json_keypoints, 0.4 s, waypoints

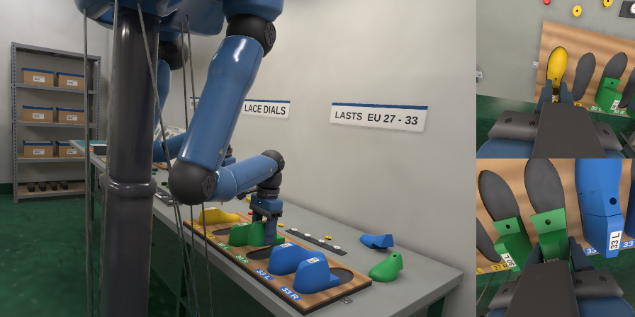R 230 -166 75, 0 0 -100, -4 -100 0, 51. L 278 123 145, 14 1 -99, 0 -100 -1, 16. Base. Camera -384 -830 436, 59 79 -15, 80 -59 9
{"right": {"points": [230.4, -166.0, 194.6, 231.4, -130.1, 74.7, 228.4, -201.0, 74.5]}, "left": {"points": [261.7, 122.5, 264.2, 278.1, 105.1, 145.2, 278.0, 141.3, 145.4]}, "base": [0.0, 0.0, 0.000]}

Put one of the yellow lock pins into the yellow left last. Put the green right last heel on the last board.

{"right": {"points": [229.0, -166.0, 181.0, 230.0, -135.2, 61.1, 227.7, -196.4, 61.0]}, "left": {"points": [261.7, 122.0, 264.4, 278.2, 112.7, 145.5, 278.1, 132.7, 145.6]}, "base": [0.0, 0.3, 0.000]}
